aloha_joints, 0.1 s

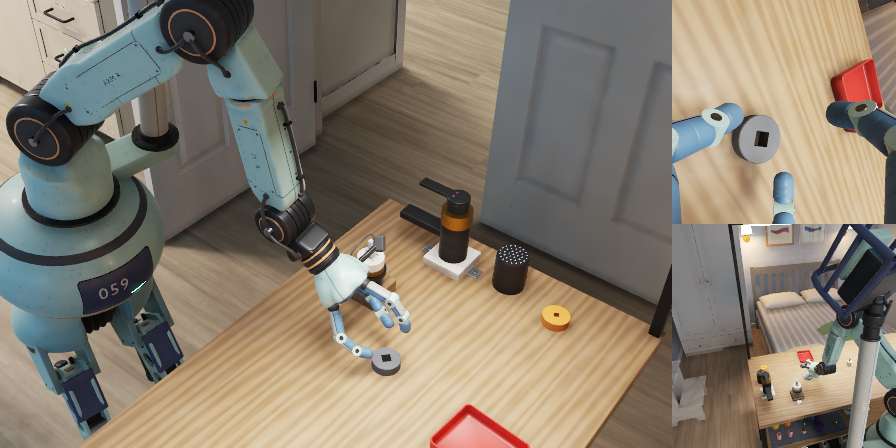R joints -28 41 125 16 -39 53, 500 237 68, 70 21 -68, 57 -73 37, 70, tips 0 -42 146, 38 22 147, -38 21 147. Torso joints 296. Base. Camera 1133 -479 1084, -56 53 -64, 69 72 0
[-0.482, 0.710, 2.174, 0.279, -0.684, 0.920, 0.49, 0.000, -0.042, 0.146, 0.038, 0.022, 0.147, -0.038, 0.021, 0.147, 0.296, 0.000, 0.000, 0.000]

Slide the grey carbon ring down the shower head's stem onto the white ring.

[-0.461, 0.765, 2.123, 0.252, -0.686, 0.929, 0.49, 0.000, -0.042, 0.146, 0.038, 0.022, 0.147, -0.037, 0.021, 0.147, 0.296, 0.000, 0.000, 0.000]
